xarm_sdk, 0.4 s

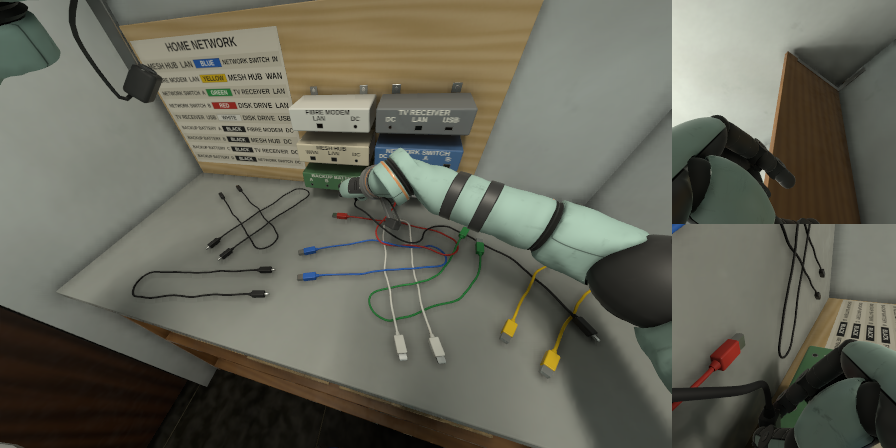R 683 129 67, 70 0 -72, -1 100 0, 1, tips 14 30 104, 14 49 105, 6 38 53. L 505 180 500, 97 -13 21, 21 88 -42, 16, tips 13 -19 104, 13 -59 105, 5 -36 62. Base. Head 17 27. Camera 245 28 415, 67 25 -70, 27 -96 -9
right.set_servo_cartesian([683.2, 129.4, 67.1, -179.8, 44.2, -179.5])
right.set_gripper_position(11)
right.move_thumb(13.7, 29.7, 104.2)
right.move_index(14.0, 49.1, 105.4)
right.move_middle(5.8, 37.5, 52.9)
left.set_servo_cartesian([505.2, 180.3, 500.1, -63.8, 62.2, -74.2])
left.set_gripper_position(171)
left.move_thumb(12.7, -18.9, 104.2)
left.move_index(13.2, -59.2, 105.3)
left.move_middle(4.9, -36.3, 62.1)
base.move(0.0, 0.0, 0.0)
head.move(16.7, 27.3)

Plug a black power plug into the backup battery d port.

right.set_servo_cartesian([689.2, 130.2, 67.5, -179.8, 44.3, -179.5])
right.set_gripper_position(0)
right.move_thumb(15.0, 40.6, 100.5)
right.move_index(15.4, 38.4, 101.6)
right.move_middle(5.8, 37.6, 52.9)
left.set_servo_cartesian([505.1, 180.4, 500.2, -63.8, 62.2, -74.1])
left.move_thumb(12.7, -18.5, 104.1)
left.move_index(13.1, -59.0, 105.3)
left.move_middle(4.8, -36.6, 61.9)
